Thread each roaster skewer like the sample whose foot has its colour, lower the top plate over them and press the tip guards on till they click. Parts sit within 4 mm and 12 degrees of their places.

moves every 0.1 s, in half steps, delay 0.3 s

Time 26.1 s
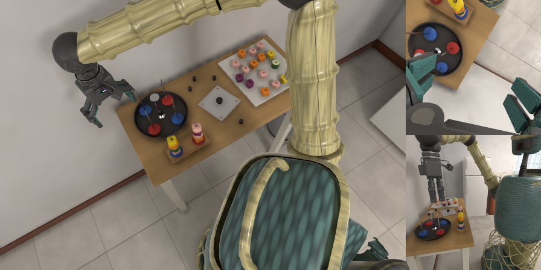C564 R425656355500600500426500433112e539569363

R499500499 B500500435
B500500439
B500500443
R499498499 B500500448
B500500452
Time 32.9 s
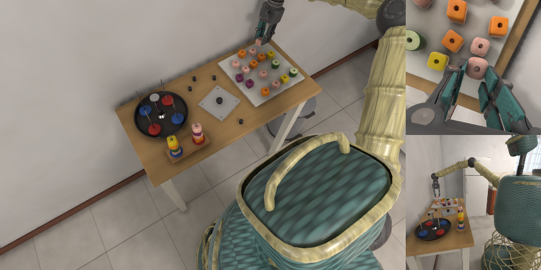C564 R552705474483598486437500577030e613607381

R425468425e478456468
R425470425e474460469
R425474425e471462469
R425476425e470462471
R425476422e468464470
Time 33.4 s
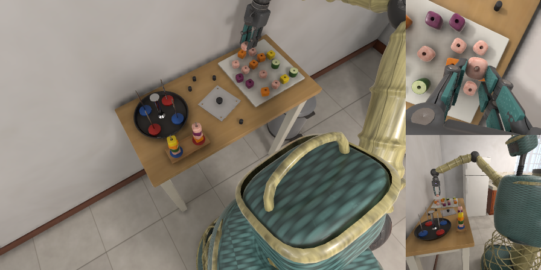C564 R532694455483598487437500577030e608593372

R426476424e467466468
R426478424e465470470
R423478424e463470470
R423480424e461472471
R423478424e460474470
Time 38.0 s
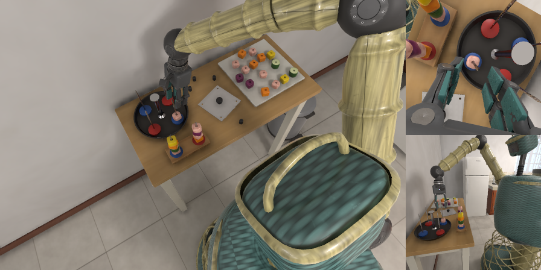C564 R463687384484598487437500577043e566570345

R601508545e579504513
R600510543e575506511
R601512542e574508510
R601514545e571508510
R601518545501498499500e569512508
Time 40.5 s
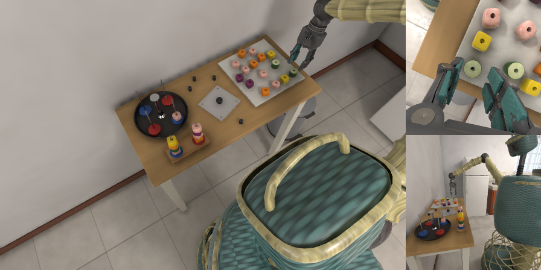C564 R587706437483597485434500575043e650594353

hold
R499498499
hold
R499498499
hold
R499498499
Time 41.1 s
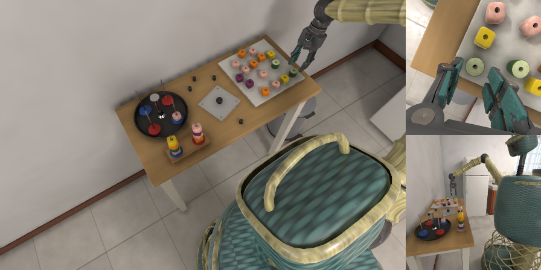C564 R587708437484598486434500575043e650595353

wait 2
R500510500
R500524503
R500532503
R500534500e500514514
R499528499e502512513
R499518499e500508508
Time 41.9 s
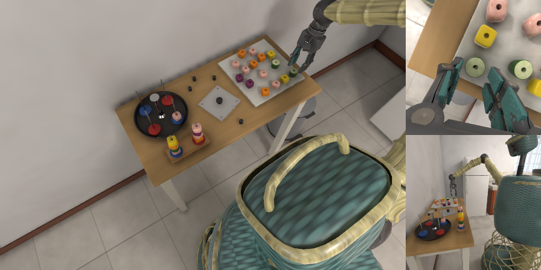C564 R587711438484598486434500575043e649595354

R499508499e500504503
R500502500e500502500
R500498500500500500487
hold
hold
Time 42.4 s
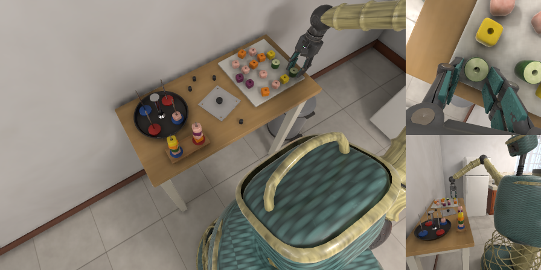C564 R587717438484598486433500575043e649598357

hold
hold
hold
R499480499
R494458497
R474438489e492474479
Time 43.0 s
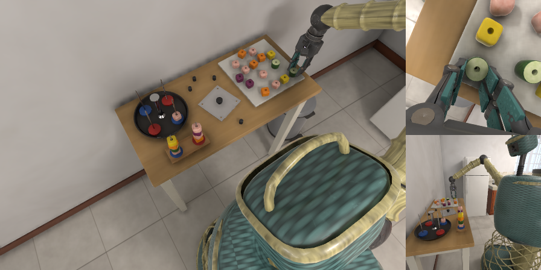C564 R588717438484598486433500575032e649598357

R450430480e484466476
R427438469e468460481
R412450462e457460487
R403462457e453464491
R403466457e450468494
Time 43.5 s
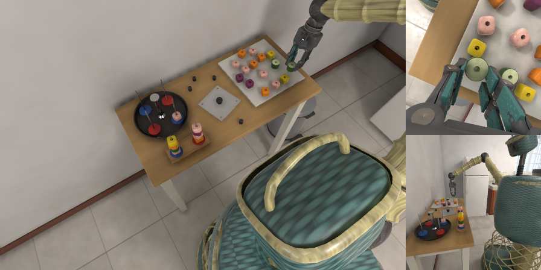C564 R580703435484598486434500575032e647592353

R403470457e448468494
R400472457e446470495
R400474457e445474497
R400474457e443476496
R400476457e440476496
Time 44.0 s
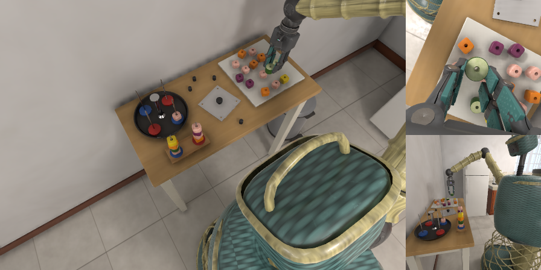C564 R554693423484598486434500575032e634582350

R399476455e438478496
R399478455e438480496
R400480457e436482494
R400480457e433484494
R399480455e433486494
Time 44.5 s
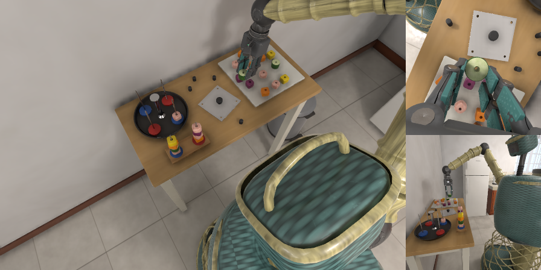C564 R526687411484598486433500575032e616575349

R399480455e432488493
R399482458e431490492
R399482458e429492490
R400484457e429494490
R402486458e431496492
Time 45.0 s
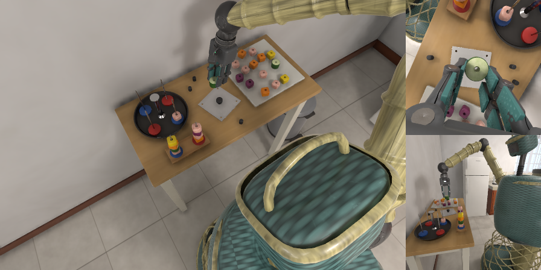C564 R498682399484598486433500575032e597570347

R407488461e433498491
R422490466e442500491
R436494472e455502492
R456498480e467504496
R471500486e479504499
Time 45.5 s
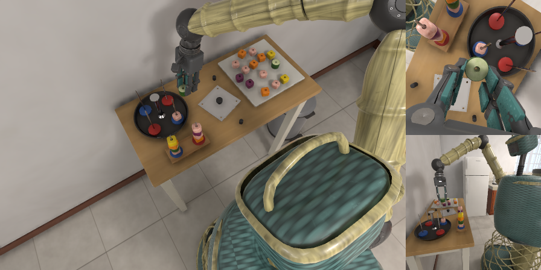C564 R471678388484598485433500575032e577568344

R486500495e492502500
Re499500501
hold
hold
hold
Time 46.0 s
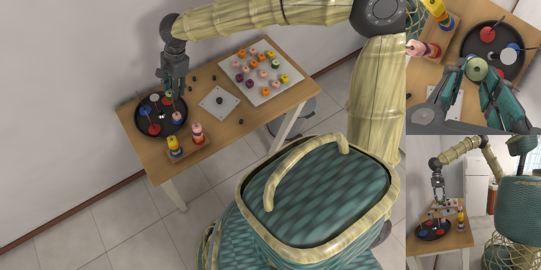C564 R462678384484598485433500575032e568569343

hold
hold
R501500501
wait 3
R500510500
R500518500
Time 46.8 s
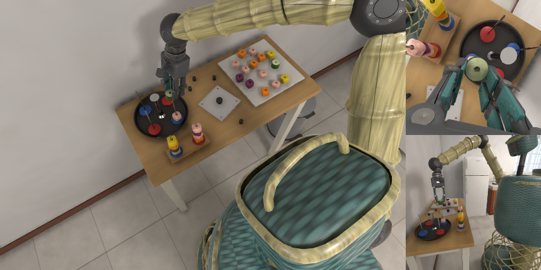C564 R462678384484598485433500575032e568569343

R500526500
R500534500e490510513
R500558500e483518520
R500580500e475524526
R500588500501502499500e472526529
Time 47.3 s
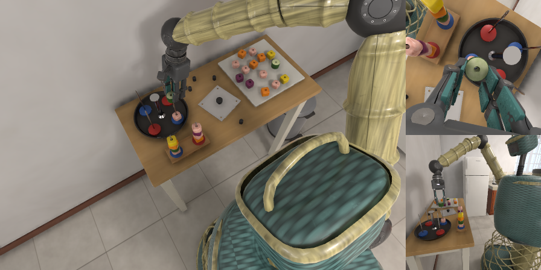C564 R462682384484598485433500575032e567570344

R500582500
R500564500
R500540500500500500512
R500518500
hold
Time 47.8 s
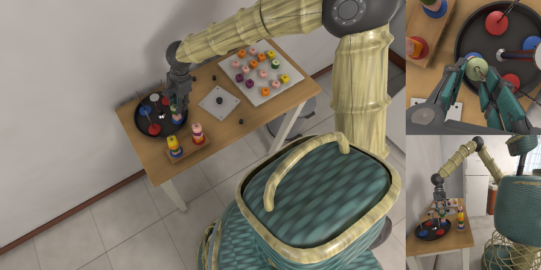C564 R462703384484598486434500575032e561576351

hold
hold
hold
R501480499
R501456499
R499426499e529476478
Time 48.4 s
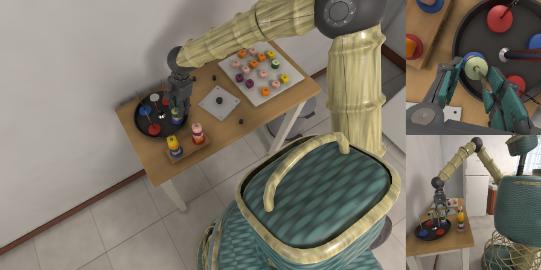C564 R462707384484598486434500575044e559578352

R500404500500498500493
R511398505
R526408508500496500500
R557446519499484501500e571492504
R590486531499472501507e588510532
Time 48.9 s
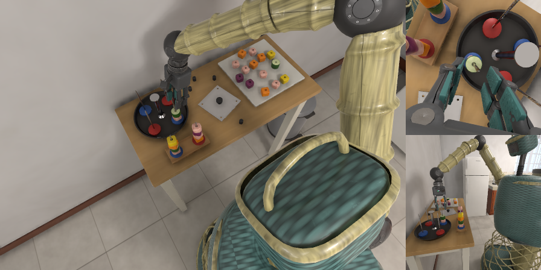C564 R463689384484598486433500575037e564573347

R607512542499466499500e593520539
R607518539499466499500e588522538
R603522535500466500500e587524534
R604526536501466499493e583526529
R605530537500466497500e580530527
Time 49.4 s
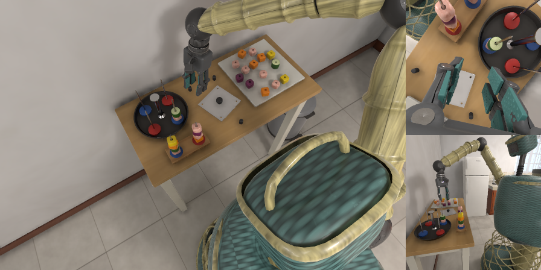C564 R484681391487598483419500559044e584571349

R604528536499466499500e578532525
R603532535499466499500e575532522
R603534535501466499500e573534520
R601536536501466499500e571536518
R600540535501466499500e567538517
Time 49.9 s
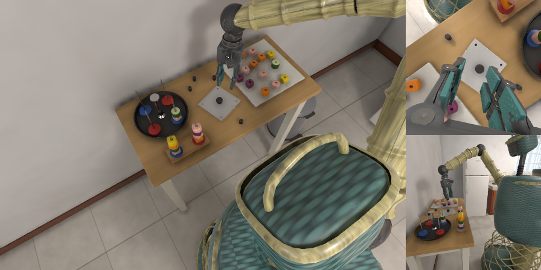C564 R512688401493598479405500531037e608579357

R595544533499466499500e561538514
R587544531499468499500e554538513
R573544525501474499500e541534512
R554542519501478499500e530526512
R531536511501486499500e514520511
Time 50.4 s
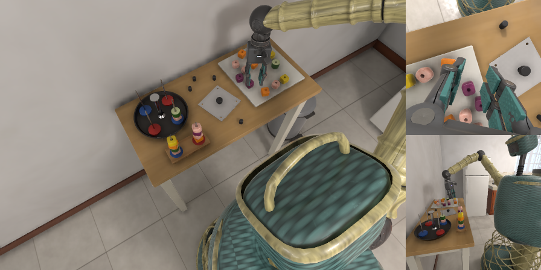C564 R539698411500597478400499499037e628589361

R514528505501492499500
R506514503
hold
hold
hold
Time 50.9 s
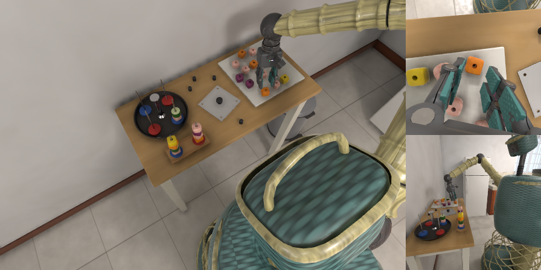C564 R550708414503598479401500484037e636596364

R499520499
R499540499500502500500
R497542500
R499534499
R500518497
hold
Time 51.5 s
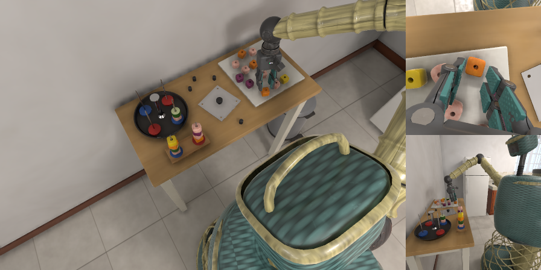C564 R550712414503598479401500485037e634597366

hold
R500498500500500500492
Re506506503
hold
hold
hold
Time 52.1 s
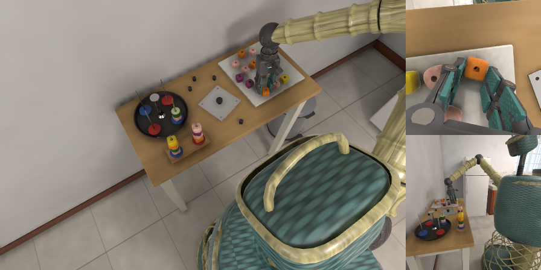C564 R550717414503598479401500485037e633599367

hold
R500482500
R496460499
R479436493500504500500
R459426485500508500500e484468479
R433430477500514500500e464466485
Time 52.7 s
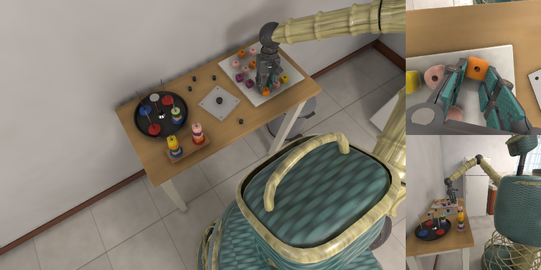C564 R550715414503598479401500485030e634599367

R416442472500518500500e447466491
R406454471500518500500e436468494
R405460469500518500500e433470494
R403462468500518500500e431472494
R402464467499518501500e429474493
